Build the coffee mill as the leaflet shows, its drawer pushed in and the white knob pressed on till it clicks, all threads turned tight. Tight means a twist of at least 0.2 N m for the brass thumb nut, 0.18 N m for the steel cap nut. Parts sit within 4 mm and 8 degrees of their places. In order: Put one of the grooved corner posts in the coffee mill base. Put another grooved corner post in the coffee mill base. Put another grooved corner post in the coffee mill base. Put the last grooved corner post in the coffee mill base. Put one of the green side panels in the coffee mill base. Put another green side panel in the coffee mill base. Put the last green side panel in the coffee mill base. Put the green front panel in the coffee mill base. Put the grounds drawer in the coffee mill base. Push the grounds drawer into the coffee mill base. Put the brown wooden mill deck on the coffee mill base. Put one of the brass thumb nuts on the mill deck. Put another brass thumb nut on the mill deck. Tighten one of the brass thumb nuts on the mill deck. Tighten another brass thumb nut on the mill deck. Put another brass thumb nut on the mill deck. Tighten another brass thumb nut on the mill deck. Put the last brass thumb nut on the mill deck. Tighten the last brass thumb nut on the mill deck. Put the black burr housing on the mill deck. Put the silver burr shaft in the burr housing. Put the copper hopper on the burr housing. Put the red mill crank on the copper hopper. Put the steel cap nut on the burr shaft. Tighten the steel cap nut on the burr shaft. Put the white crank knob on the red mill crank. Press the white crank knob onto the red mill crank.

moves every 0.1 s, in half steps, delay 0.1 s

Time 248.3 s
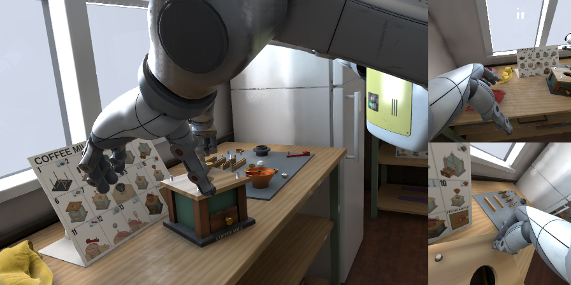C513 R488576520500600500509500600000t516539635i519550634m507547580r489543571e517477556 L483530356508586551594510468104t509510633i525388635m506387635r489387631e586516310

Rt501508497i500501500
R504502507500498500500t500501499i499508502
R506502508500496500500t499491499i498519503m500500502r500500502
R506502508500486500500t498486499i497526502m500500503r500500503
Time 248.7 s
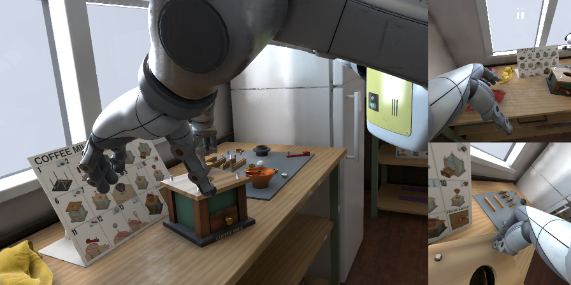C513 R488576520500600500509500600000t516538635i519550633m507547577r489543568e517477556 L483530356508586551594510468104t509510633i525388635m506387635r489387631e586516310

R506502508500472500500i497529503
R508504509501450497500t499493500i496529503
R509502506499430498500i496521501
R504498502498420501500i498505500
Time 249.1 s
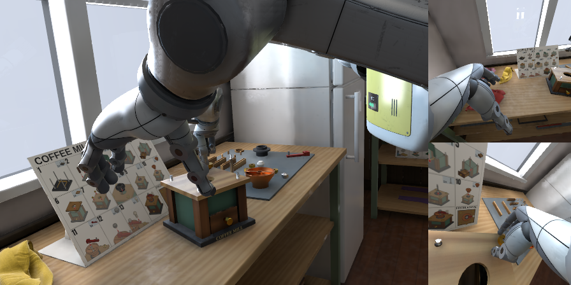C513 R488576521501600500481500598023t514525634i516581636m507547580r489543571e518475558 L483530356508586551594510468104t509510633i525388635m506387635r489387631e586516310

R501498502501420502500t500501500i500495500
R501498502501420502500i501492500e526474531
R501498502500428500500i501494500
R502498503500456500500
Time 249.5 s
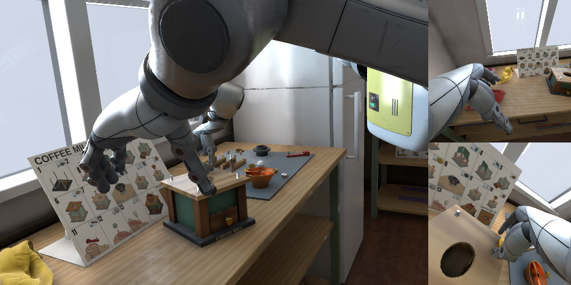C513 R488576521500600500429500570021t514525634i516578635m507547580r489543571e523469564 L483530356508586551594510468104t509510633i525388635m506387635r489387631e585516310

Ri500498500
hold
hold
Rt500501500i500498500
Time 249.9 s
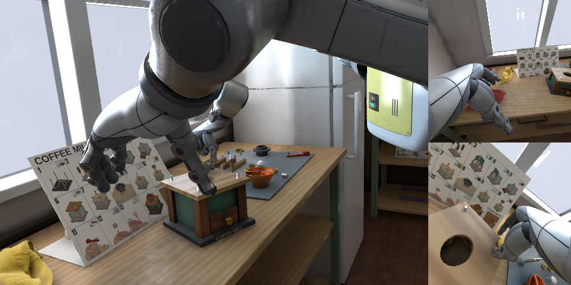C513 R488576521500600500421500561020t514526634i516576636m507547580r489543571e526468567 L483530356508586551594510468104t509510633i525388635m506387635r489387631e585516310

Rt501504500i500495500
hold
Rt501504500i500495500
Rt500503500i500495500
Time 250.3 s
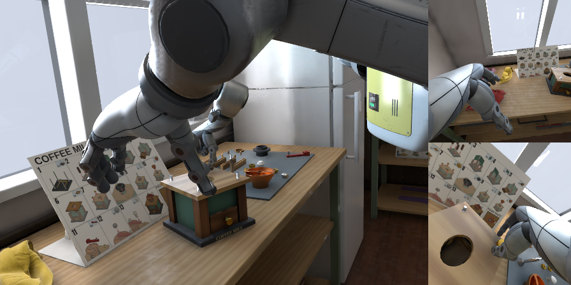C513 R488576521500600500421500561014t515529634i516572636m507547580r489543571e526468567 L483530356508586551594510468104t509510633i525388635m506387635r489387631e585516310

Rt500503500i500495500
Rt500499500i501495500
Ri501495500
Ri501495500
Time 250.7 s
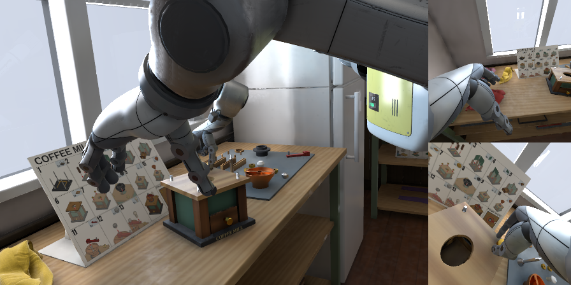C513 R488576521500600500421500561010t515530634i517566636m507547580r489543571e526468567 L483530356508586551594510468104t509510633i525388635m506387635r489387631e585516310

Ri500495500
Ri500495500
Ri501494500
Rt500502500
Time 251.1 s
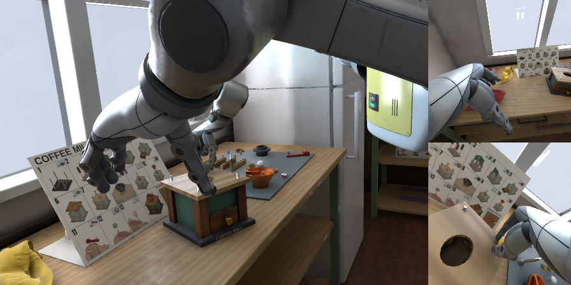C513 R488576521500600500421500561008t515529634i517560636m507547580r489543571e526468567 L483530356508586551594510468104t509510633i525388635m506387635r489387631e585516310

Rt501507499i501494497m500500499r500500499
R504500502500510500500t501510499i501492497m500500496r500500497
R504500502498550501500t501509499
R501498502498592501500t501507499m500500497r500500497e463526452
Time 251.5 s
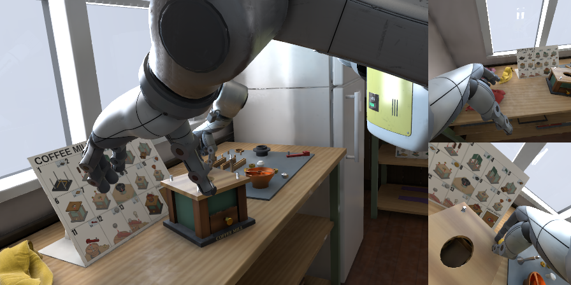C513 R488576521500600500426500567001t516534634i518555635m507548577r489543569e525468567 L483530356508586551594510468104t509510633i525388635m506387635r489387631e585516310

R503498501500610500500t500505498i501494498m500500497r500500497
R506500501501610497500t500506498i501493498m500500497r500500497
R506500501499610498500t500507498i501492497m500500497r500500497
R508500502500604500500t500508498i501491497m500500497r500501497
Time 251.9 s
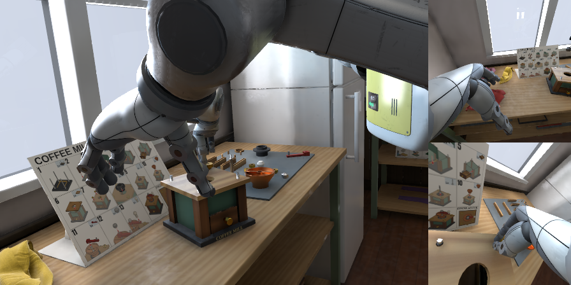C513 R487576521500600500497500600000t517539633i519551634m507548573r489543565e518475558 L482530356508586551594510468104t509510633i525388635m506387635r489387631e586516310

R509498503500564500500t500511497i501490496m500500497r500501497
R509498503t501512497m500500497
R508496504500502500500t501515496m500501497r500501498
Rt501514497i501495498m500501497r500501498e498498494
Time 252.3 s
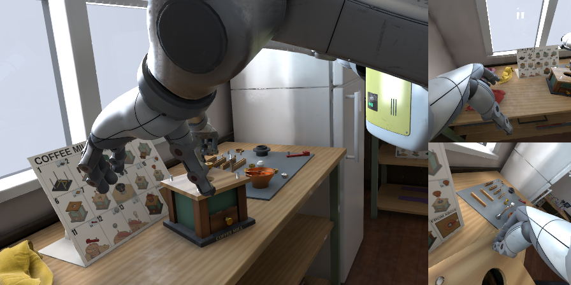C513 R488577521500600500535500594000t516536634i519547633m507548570r489544562e516481557 L483530356508586551594510468104t509510633i525388635m506387635r489387631e586516310

Rt501505499i500505501r500501498
Rm500500501r500501500
R502498503500500500500i500505501m500499503r500500503
Rm500499504
